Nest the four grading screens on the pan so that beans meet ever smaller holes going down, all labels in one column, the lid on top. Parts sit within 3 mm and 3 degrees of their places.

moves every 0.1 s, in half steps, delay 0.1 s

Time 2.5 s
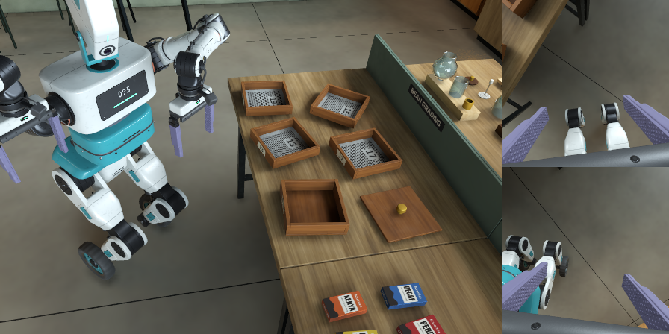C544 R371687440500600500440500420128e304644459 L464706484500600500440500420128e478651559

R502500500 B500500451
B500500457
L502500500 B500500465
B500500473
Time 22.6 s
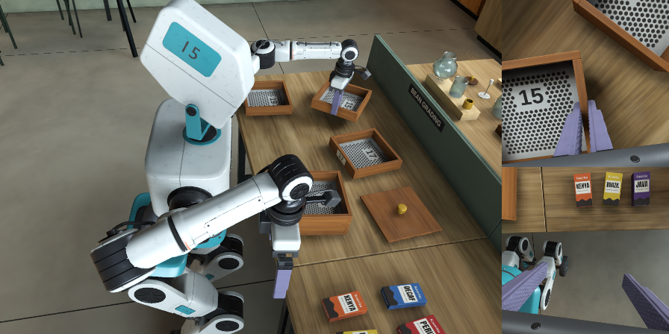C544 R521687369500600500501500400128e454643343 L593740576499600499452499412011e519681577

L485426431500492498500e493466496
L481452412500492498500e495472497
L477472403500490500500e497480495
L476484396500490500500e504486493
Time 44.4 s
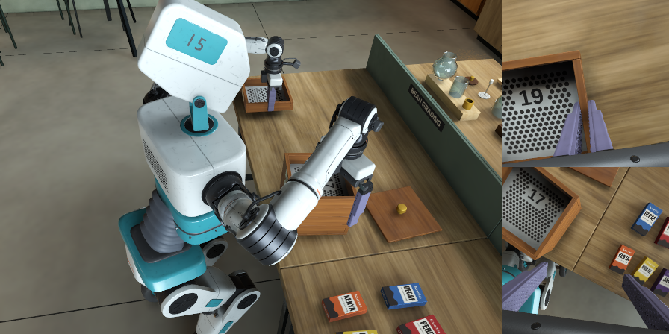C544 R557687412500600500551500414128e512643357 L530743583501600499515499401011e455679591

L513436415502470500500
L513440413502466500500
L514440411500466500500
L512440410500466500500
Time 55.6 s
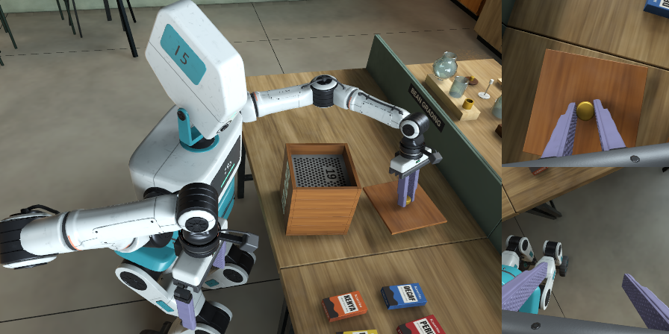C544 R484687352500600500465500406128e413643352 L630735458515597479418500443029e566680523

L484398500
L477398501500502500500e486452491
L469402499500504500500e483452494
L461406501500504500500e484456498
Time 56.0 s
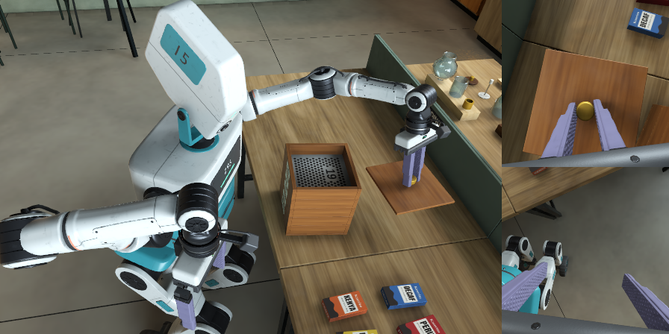C544 R484687352500600500465500406128e413643352 L627713459514597479418500443029e563670520

L451412501500504500500e479460510
L438420502500506500500
L423434503500508500500
L413448503500508500500
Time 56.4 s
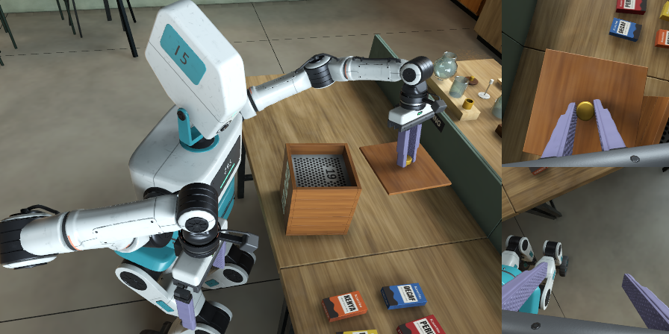C544 R484688352500600500465500406128e413643352 L616694459514597479416500446029e559661522

L405466503500508500500
L401482502500508502500e481492549
L399492504500510502500e481494547
L397498504500510502500e485498542
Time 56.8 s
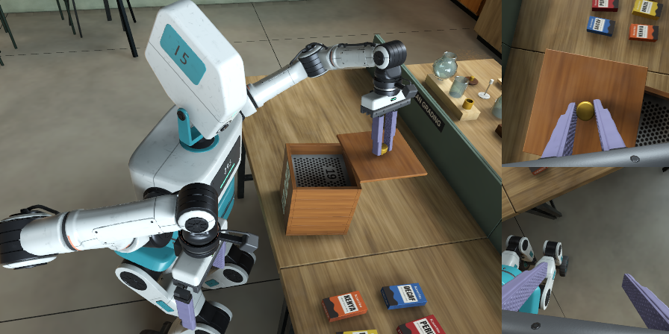C544 R484687352500600500465500406128e413643352 L596686460513597478413501451029e556658532

L397500504500510502500e484498535
L399500504500510502500e485498529
L403506503500510502500e488500526
L414516501500508502500e489502522
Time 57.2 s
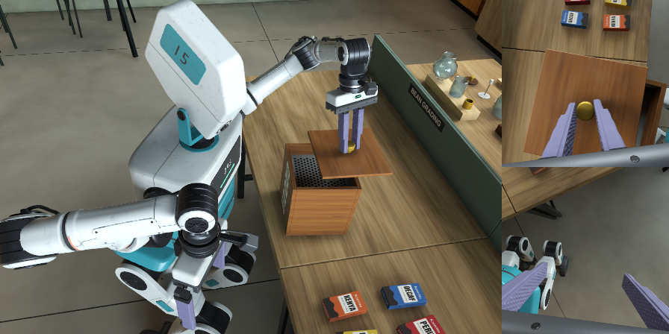C544 R484687352500600500465500406128e413643352 L570686461511597477409501459029e551658542

L445526500500506502500e495506515
L475530501
L494520499
hold
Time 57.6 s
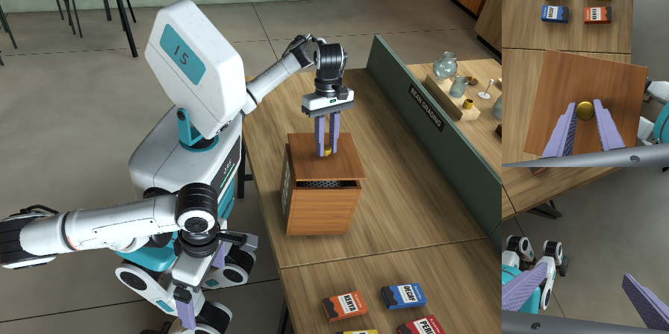C544 R484687352500600500465500406128e413643352 L560691461510597476407500462029e550659544

hold
hold
L498508498500502500500
L497520497502502500500
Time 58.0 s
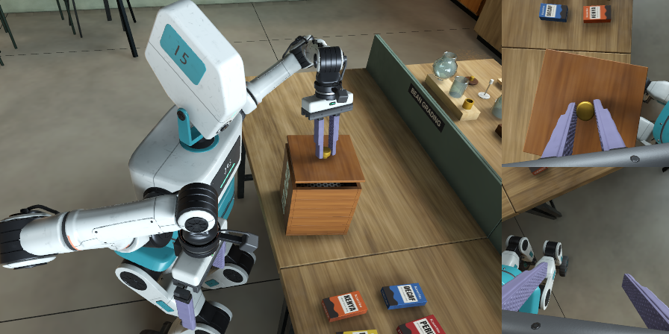C544 R484687352500600500465500406128e413643352 L560692461510597476407500462029e551660545

L497520497
L498514498
L498512500
L500510502
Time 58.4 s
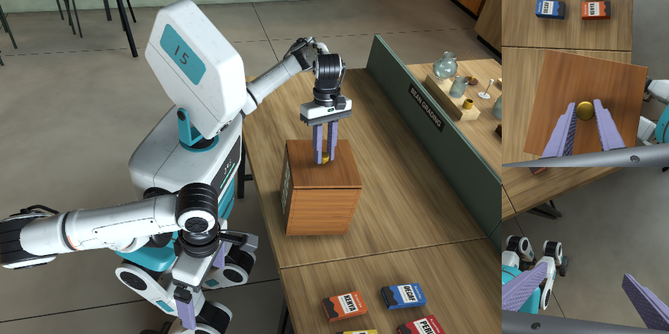C544 R484687352500600500465500406128e413643352 L560697460509597477407500463029e552661545

L500506500
L500506500500500500527
hold
hold
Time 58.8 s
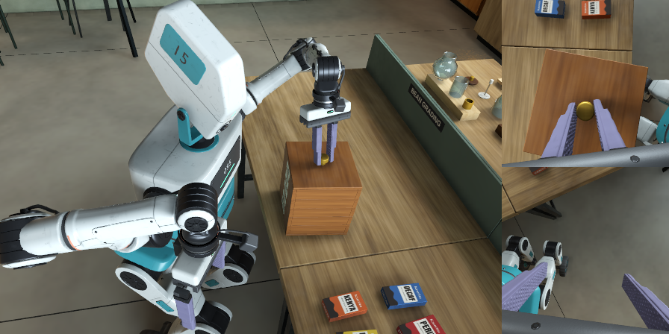C544 R484687352500600500465500406128e413643352 L560698460510597477407500463029e552662545

hold
L500500500
hold
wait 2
L500484500
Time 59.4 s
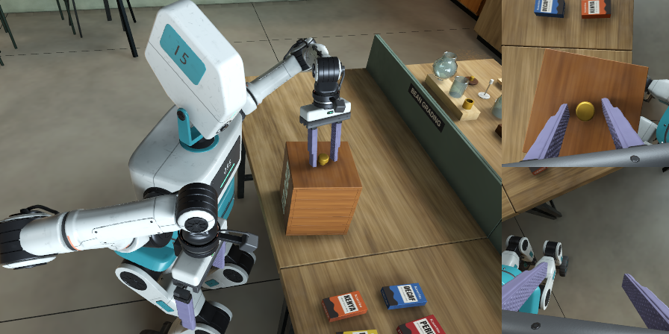C544 R484688352500600500465500406128e413643352 L560699460509597477407500463056e552662545

L500468500500500500504
L495448505
L489434514500502500524e484472497
L475442537
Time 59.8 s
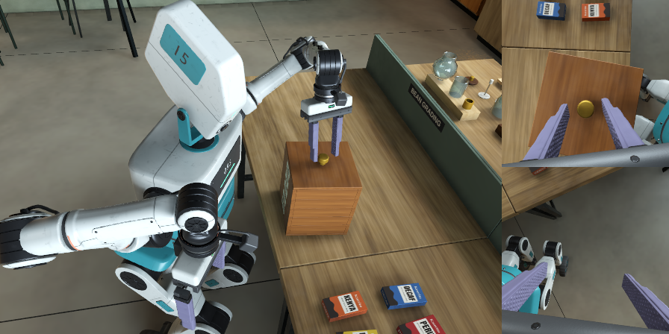C544 R484688352500600500465500406128e413643352 L559690461509597477407500463057e550658544

L460460559500500500536
L454472570
L451478571500500500519
L452480567
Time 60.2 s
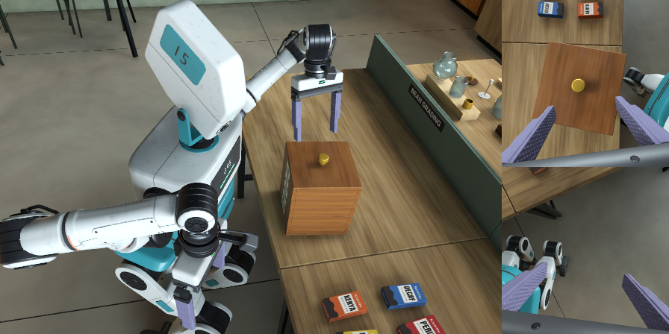C544 R484687352500600500465500406128e413643352 L550681474510597476407500463113e544659553

L457484562502500502508
L469488546
L479492530e483500519
L491496514
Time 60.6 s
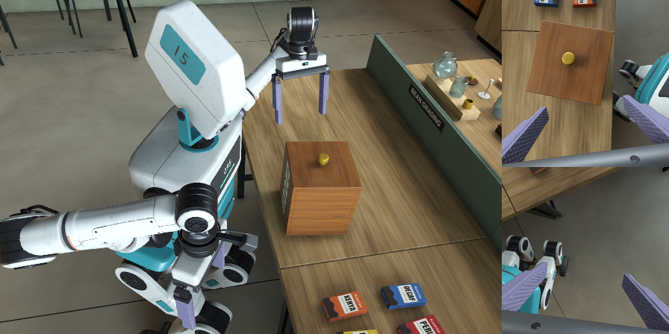C544 R484687352500600500465500406128e413643352 L543678485509597476407500463128e540660559

hold
L500500500
L500500500
hold
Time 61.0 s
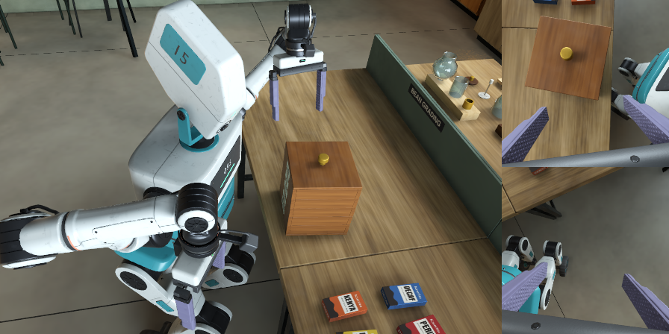C544 R484688352500600500465500406128e413643352 L541677487509597477407499463128e539660560

hold
hold
hold
hold
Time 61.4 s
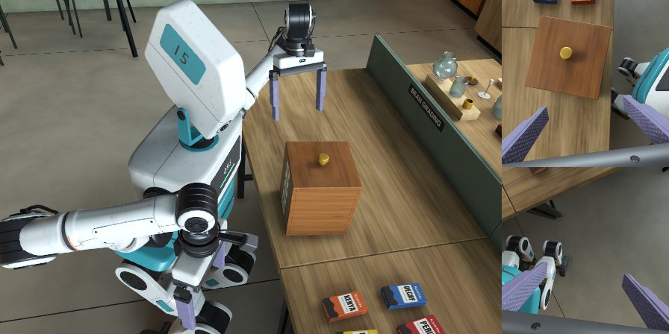C544 R484687352500600500465500406128e413643352 L541677487509597477407499463128e539660560

hold
hold
hold
hold
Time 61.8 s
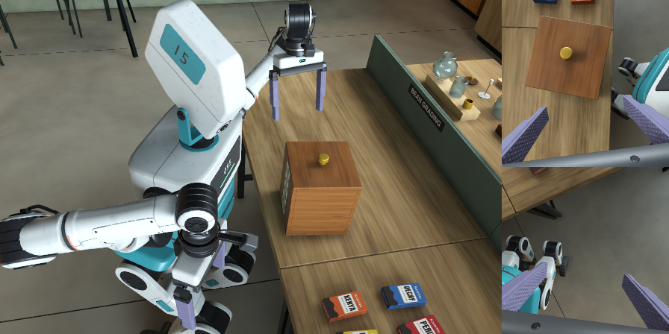C544 R484687352500600500465500406128e413643352 L541677487509597477407499463128e539660560

done
